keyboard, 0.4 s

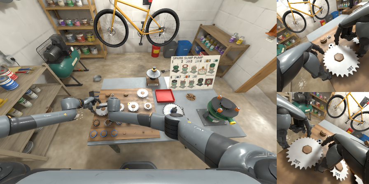R -218 674 406, -24 97 -4, -13 0 99, 50, tips 17 1 124, 28 92 125, 6 44 75, -13 40 67. L -331 675 405, 25 97 -5, -13 -2 -99, 50, tips 16 -1 124, 28 -91 125, 6 -44 75, -13 -40 66. Base. Head 0 50. Camera 708, 0 77 64, 100 0 0

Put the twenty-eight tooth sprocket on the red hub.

R> a7 f4 s2 L> d8 f4 s2 x1
